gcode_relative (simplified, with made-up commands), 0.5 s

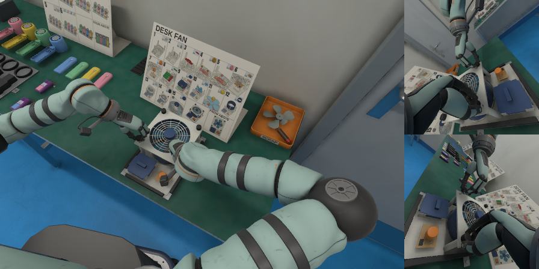R 432 -165 102, 4 2 -100, 82 56 5, 8, tips 12 27 104, 17 51 106, 3 44 105. L 473 -26 115, 1 -4 -100, -17 98 -4, 10, tips 13 -29 105, 18 -52 105, 3 -51 105. Base. Camera 127 -276 738, 54 7 -84, 19 -98 4

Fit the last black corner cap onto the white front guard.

T1 G91 G1 X0.0 Y0.0 Z0.0 A0.0 B0.0 C0.0 S11.9
T1 M100 (thumb) -2.6 -14.4 3.4
T1 M100 (index) 0.9 13.7 4.1
T1 M100 (middle) -0.5 3.8 1.4
T2 G91 G1 X-0.9 Y1.0 Z-13.0 A-0.4 B-0.1 C0.0 S0.0
